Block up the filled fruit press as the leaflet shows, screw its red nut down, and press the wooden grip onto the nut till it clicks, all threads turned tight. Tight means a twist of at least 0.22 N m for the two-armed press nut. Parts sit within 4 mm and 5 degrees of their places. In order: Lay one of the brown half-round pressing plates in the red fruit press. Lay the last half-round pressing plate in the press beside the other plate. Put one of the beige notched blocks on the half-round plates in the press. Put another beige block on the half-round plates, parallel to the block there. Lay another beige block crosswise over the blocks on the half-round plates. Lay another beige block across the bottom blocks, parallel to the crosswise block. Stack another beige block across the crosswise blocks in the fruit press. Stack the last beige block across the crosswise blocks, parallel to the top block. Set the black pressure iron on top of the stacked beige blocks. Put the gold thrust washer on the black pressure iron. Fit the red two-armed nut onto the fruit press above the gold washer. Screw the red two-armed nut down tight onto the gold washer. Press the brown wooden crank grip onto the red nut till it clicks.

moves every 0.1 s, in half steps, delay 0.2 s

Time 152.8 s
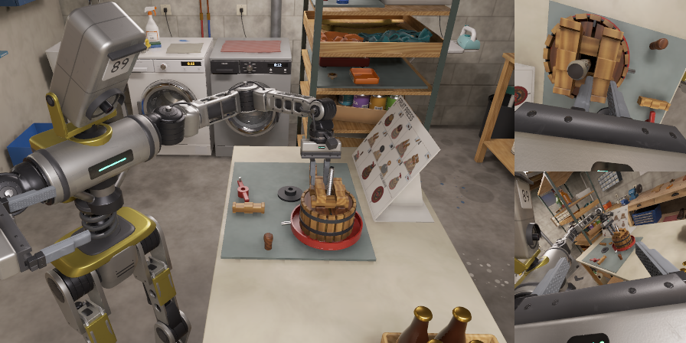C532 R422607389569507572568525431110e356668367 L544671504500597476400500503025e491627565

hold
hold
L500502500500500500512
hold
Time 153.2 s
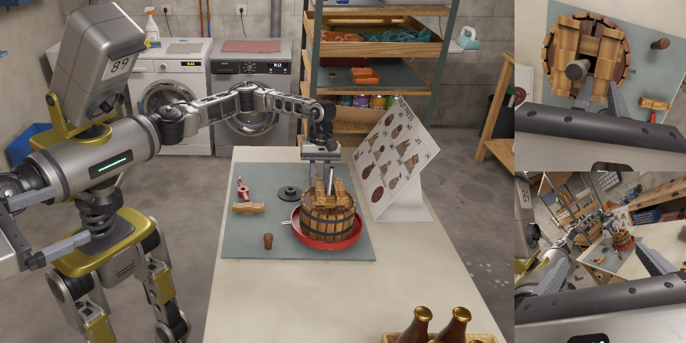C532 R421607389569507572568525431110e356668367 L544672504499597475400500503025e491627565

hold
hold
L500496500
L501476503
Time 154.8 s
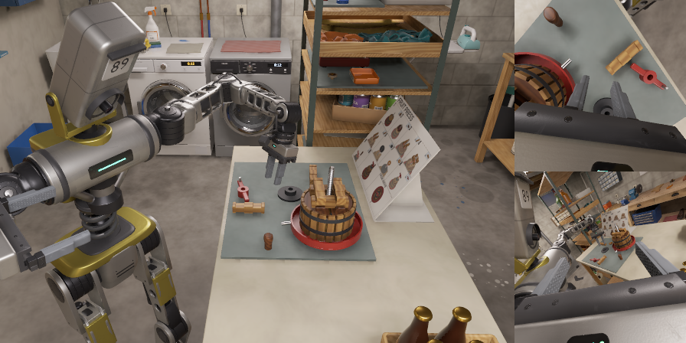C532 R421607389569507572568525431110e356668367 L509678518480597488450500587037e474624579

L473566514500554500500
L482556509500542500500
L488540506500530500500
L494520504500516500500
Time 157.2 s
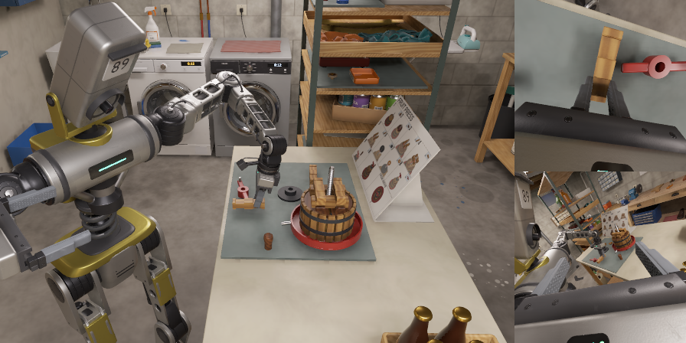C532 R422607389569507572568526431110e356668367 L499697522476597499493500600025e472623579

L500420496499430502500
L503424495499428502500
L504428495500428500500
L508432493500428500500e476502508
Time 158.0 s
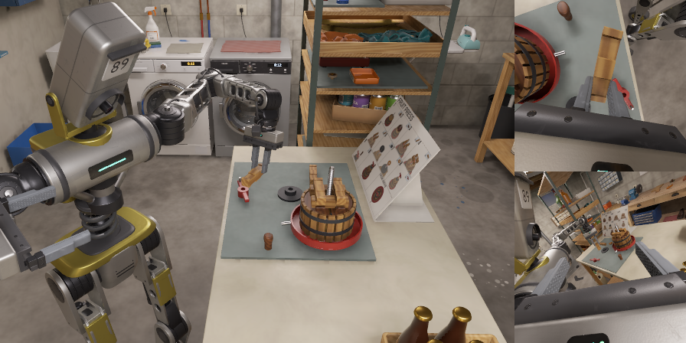C532 R421607389569507572568525431110e356668367 L502666518490597478409500541025e461622584

L542476473500428500500
L546482469500428500500
L550488464500428500500
L556494462500428500500
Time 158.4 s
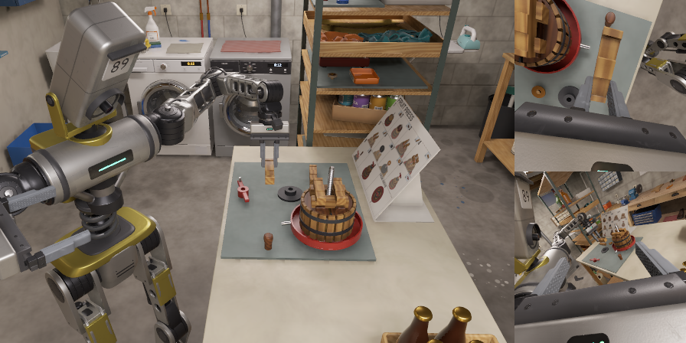C532 R421607389569507572568525431110e356668367 L509661513501597476400500494025e465621583

L558500461498428499500
L559502460498428499500
L559504460500428500500
L562506459500428500500
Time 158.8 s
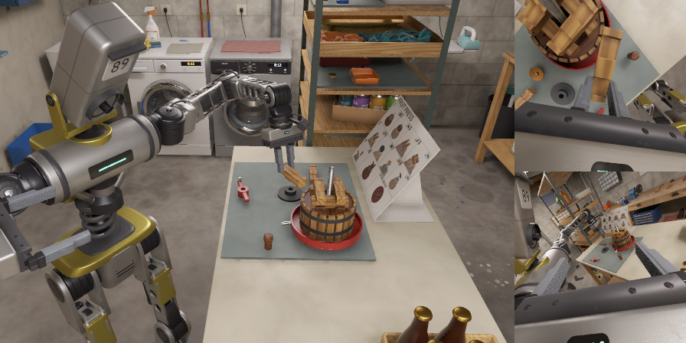C532 R421607389569507572568525431110e356668367 L523660503515597481422499437025e480623575

L562508459501428498500
L558508463501430498500e560520440
L554508466501434498500e550514442
L545512475500446500500e537510451
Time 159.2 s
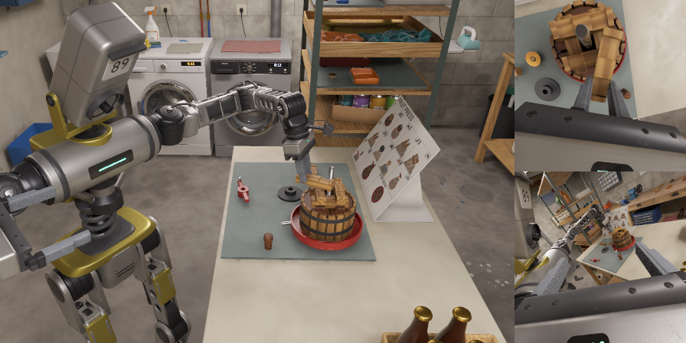C532 R422607389569507572568525431110e356668367 L537661495522597492466500406025e494628561

L531518486500462500500
L518516495499478497500
L507508499499490497500
L502502501
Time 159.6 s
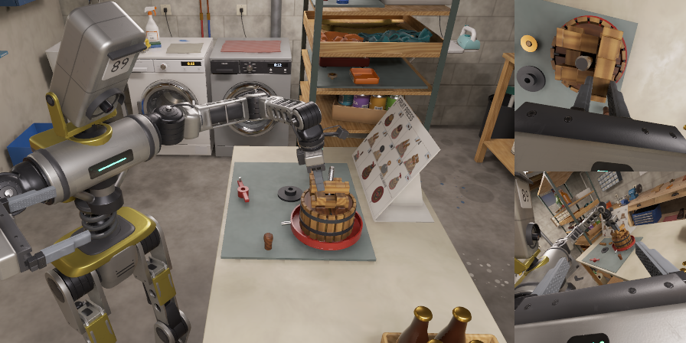C532 R422607389569507572568525431110e356668367 L544665491524597499496500400025e500630554

hold
hold
L498504499
L499506497
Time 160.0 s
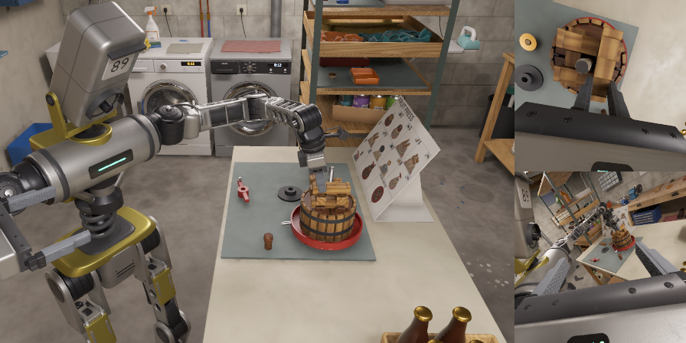C532 R422607389569507572568525431110e356668367 L545665491525597499498500400025e500630554

L501508498
L501510498
L500510500
L500508500
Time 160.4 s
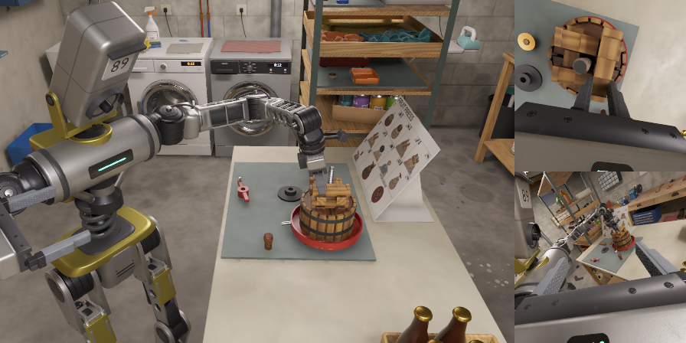C532 R422607389569507572568525431110e356668367 L545666490525597499498500400025e500630554

L500504500
hold
hold
L500504500500500500512
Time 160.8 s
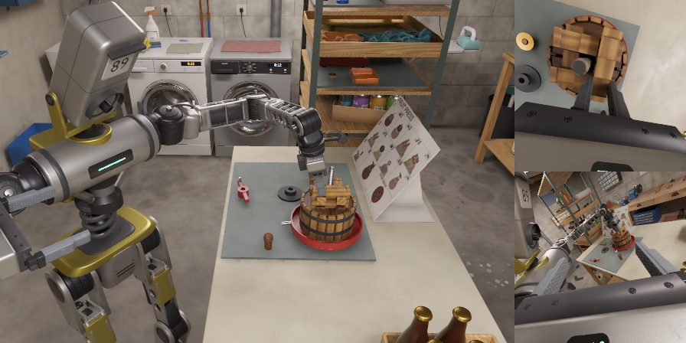C532 R421607389569507572568525431110e356668367 L545667490525597499498500400025e500631554

hold
hold
hold
L497486501
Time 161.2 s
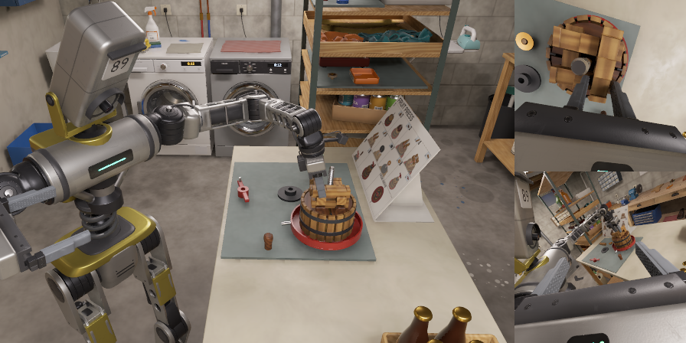C532 R422607389569507572568525431110e356668367 L545668490525597499498500400037e500631554

L494462499
L475446501500490500500
L445444505500474500500
L444464529501460498500
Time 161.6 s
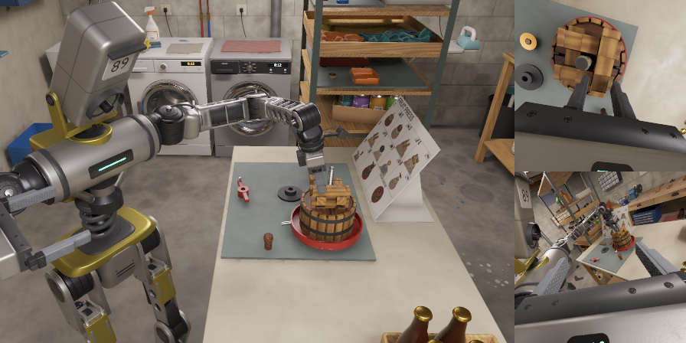C532 R422607389569507572568525431110e356668367 L543663491525597499499500400037e500630554

L475496566502446496500
L507520592501442498500
L528530598501446498500
L538534596503452499500
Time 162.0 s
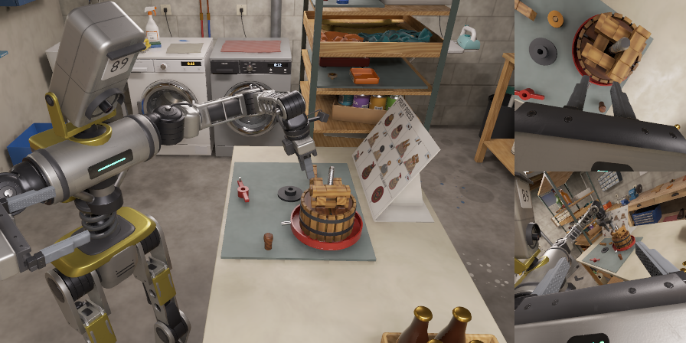C532 R421607389569507572568525431110e356668367 L536658503525596510537500407037e495627561

L539536594503454499500
L536540592502454496500
L529548592502454496500
L521554590503454499500
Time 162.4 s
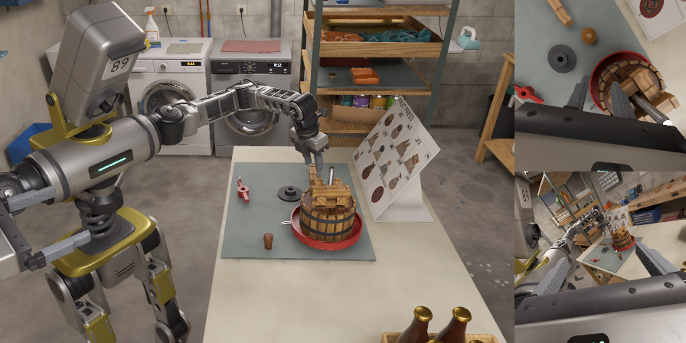C532 R422607389569507572568525431110e356668367 L543665521522596518565500424037e489626567

L518558588503454499500
L515562585504456497500
L509566582504456497500
L505566578503456499500
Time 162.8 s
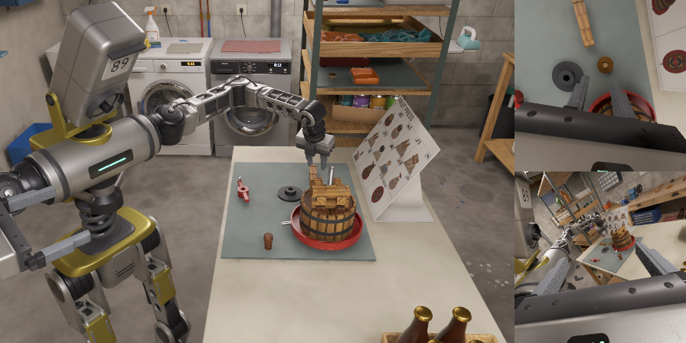C532 R421607389569507572568525431110e356668367 L549680544514595527589500455037e483624572

L504562571503460499500
L503552559503468499500
L501540545503476499500
L500524527501484498500
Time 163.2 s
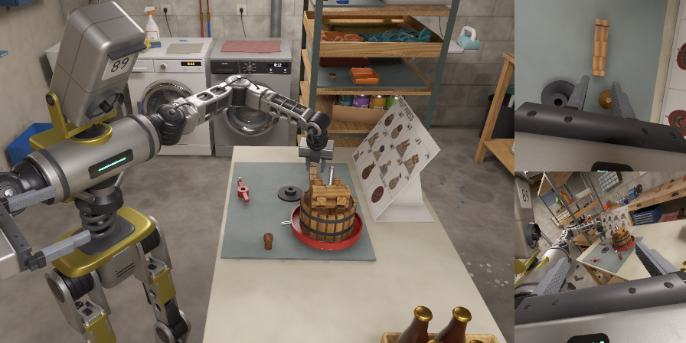C532 R422607389569507572568525431110e356668367 L550693559505595532599500483037e483624572

L501510512500492500500
hold
hold
hold
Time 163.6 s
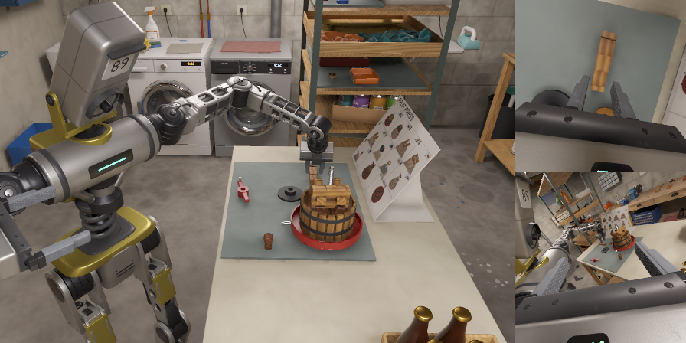C532 R421607389569507572568525431110e356668367 L550696563503594533600500491037e484625572

L500520504
L499538511
L499540511500502500500
L501532507
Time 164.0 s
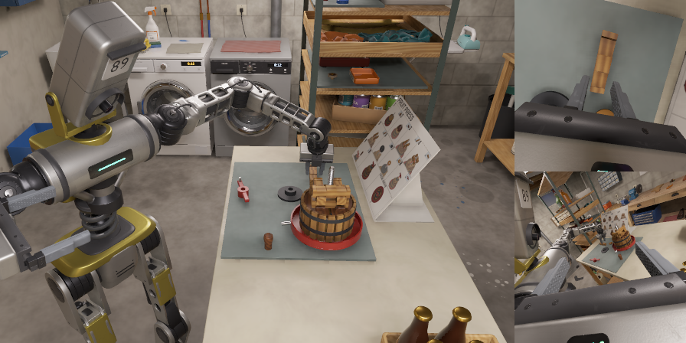C532 R421607389569507572568525431110e356668367 L550699564503594533600500491037e484625571

hold
L500504500
hold
hold
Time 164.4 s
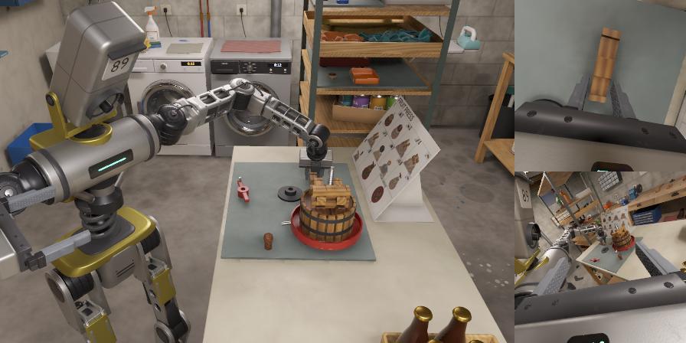C532 R422607389569507572568525431110e356668367 L550705565503594533600500490037e485626571

L500500500500500500463
hold
hold
hold
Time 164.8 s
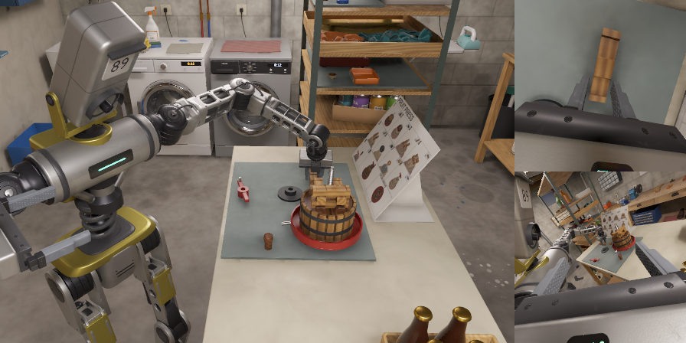C532 R422607389569507572568525431110e356668367 L550705565503594533600500490025e485626571

L499488497
L498464495500504500500
L499440479500518500500e484490515
L497428454500536500500e482494518
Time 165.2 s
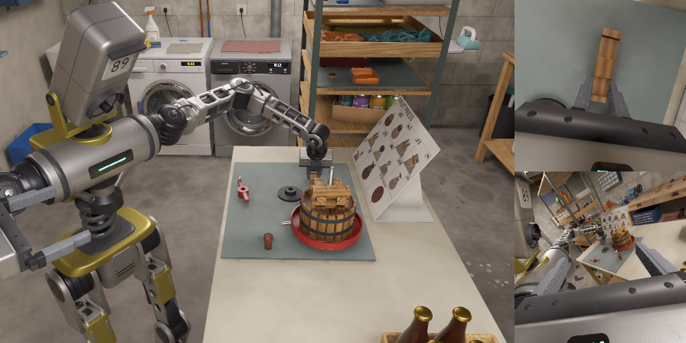C532 R422607389569507572568525431110e356668367 L550701565504594533599500489025e484625571

L497424437500550500500
L497426428500558500500
L495430422502562501500
L495432418500564500500
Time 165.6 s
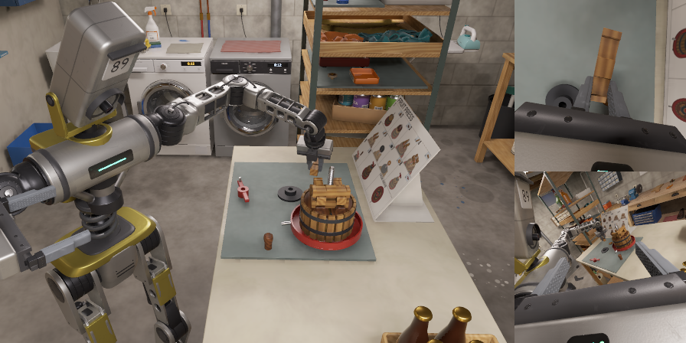C532 R422607389569507572568525431110e356668367 L549687554513594530592500461025e481624574

L496434416500564500500
L494434415500564500500
L494440411499566502500
L492448405499568502500
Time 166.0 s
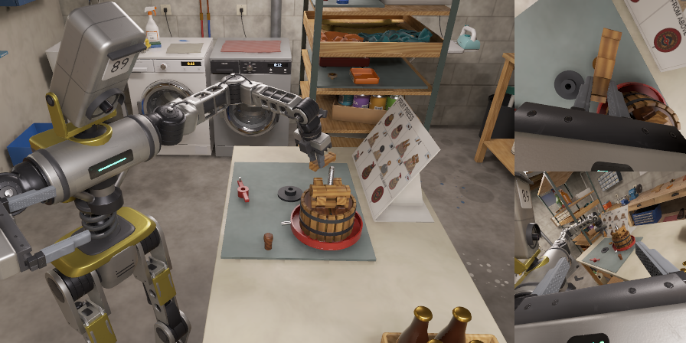C532 R421607389569507572568525431110e356668367 L548672536526594521562500422025e481624574

L492462405500564500500
L490482409500558500500
L492504423500546500500
L495518445498528499500
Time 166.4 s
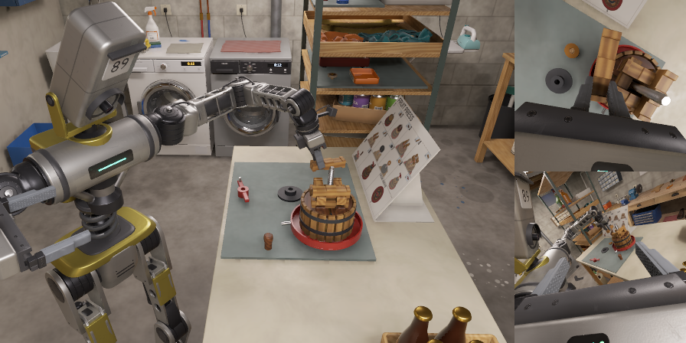C532 R421607389569507572568525431110e356668367 L546661515533594506517500401025e486625570

L497518470498514499500
L499510488
hold
hold
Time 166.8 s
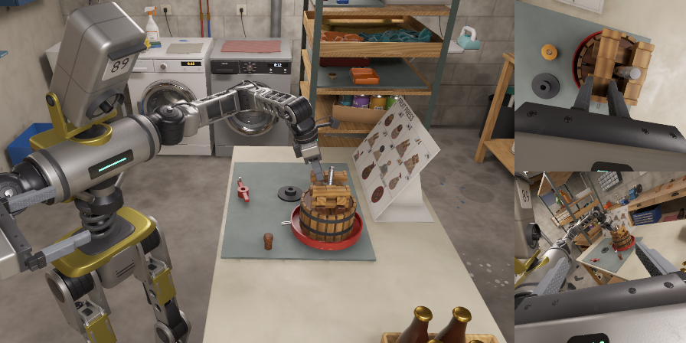C532 R422607389569507572568525431110e356668367 L545664505533594499498500400025e490627566

L500500500
hold
hold
L500504500
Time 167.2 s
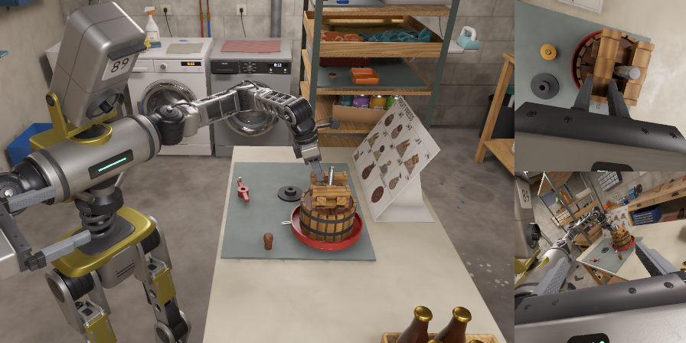C532 R422607389569507572568525431110e356668367 L545665505533594499498500400025e490627566

L501506498
L501508498
L500510500
L500510500
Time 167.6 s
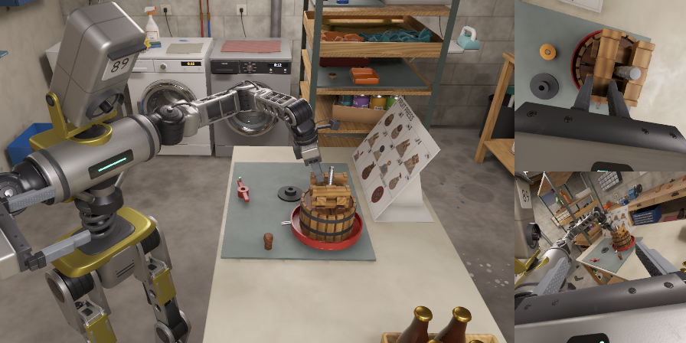C532 R422607389569507572568525431110e356668367 L545666504533594499498500400025e490627566

L500508500
hold
L500502500
hold
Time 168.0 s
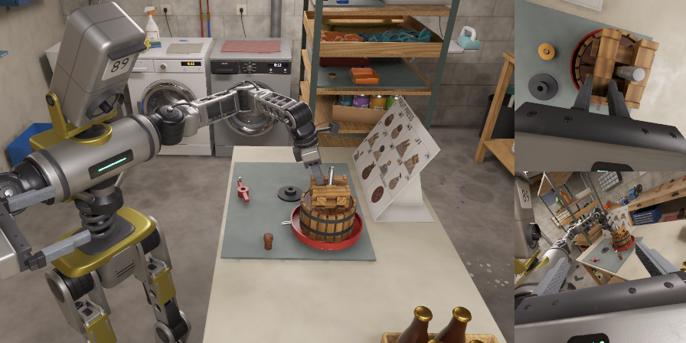C532 R421607389569507572568525431110e356668367 L545667504533594499498500400025e490627566

hold
L500502500500500500528
hold
hold
